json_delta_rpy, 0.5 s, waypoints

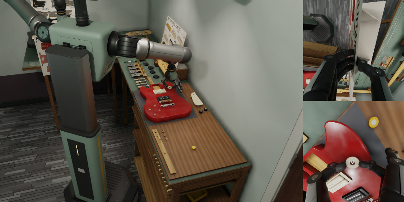R 542 -355 63, 1 0 -100, 0 -100 0, 27, tips 0 -25 129, 23 83 143, 0 19 131, -23 91 139. L 434 413 402, 6 5 -100, 72 69 8, 0, tips 0 9 144, 23 -6 146, 0 -6 146, -23 -6 146. Base. Camera -1059 -747 1122, 77 26 -59, 33 -94 2

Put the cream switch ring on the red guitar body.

{"right": {"position": {"x": 0.3, "y": -0.2, "z": -8.8}, "grip": 0.10, "thumb": {"thumb_x": 0.0, "thumb_y": 4.0, "thumb_z": -1.7}, "index": {"index_x": 0.0, "index_y": 0.7, "index_z": -0.3}, "middle": {"middle_x": 0.0, "middle_y": -5.3, "middle_z": -2.5}, "ring": {"ring_x": 0.0, "ring_y": -0.5, "ring_z": 0.7}}, "left": {"position": {"x": 0.4, "y": 0.1, "z": 0.3}, "rotation": {"roll": 0.1, "pitch": -0.1, "yaw": 0.0}, "thumb": {"thumb_x": 0.0, "thumb_y": -21.8, "thumb_z": -12.8}, "index": {"index_x": 0.0, "index_y": 13.3, "index_z": -7.0}, "middle": {"middle_x": 0.0, "middle_y": 13.1, "middle_z": -6.9}, "ring": {"ring_x": 0.0, "ring_y": 13.9, "ring_z": -7.0}}, "base": {"forward": -0.6, "left": -0.4, "turn_left": 0.0}}
